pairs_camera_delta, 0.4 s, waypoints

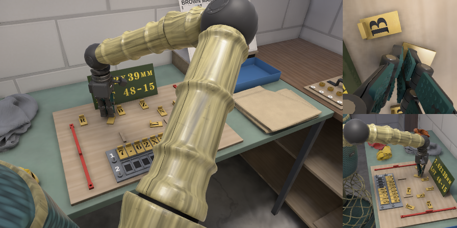R -248 -8 973, -2 79 61, -5 61 -79, 5. Base. Camera 632, 2 -79 -61

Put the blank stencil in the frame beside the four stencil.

position x=+9 y=-15 z=-26 rotation rx=+0.1 ry=-1.2 rz=-0.9 grip=-5 | base forward=+0 left=+0 turn_left=+0.0
